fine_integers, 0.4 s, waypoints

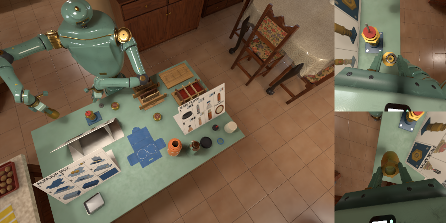R 514 -305 283, -1 0 -100, 57 82 -1, 42. L 379 -55 171, 14 -54 -83, -96 -27 1, 39. Base. Camera 1009 459 1303, -39 4 -92, 7 100 2
51420,-30476,28343,-9285,-29867,61,4208,37860,-5533,17072,21542,-16264,6527,3926,0,0,0

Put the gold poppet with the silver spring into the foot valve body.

51413,-30444,28454,-9283,-29868,58,3206,45452,-5854,19185,23029,-14603,6941,3327,-1,5,0
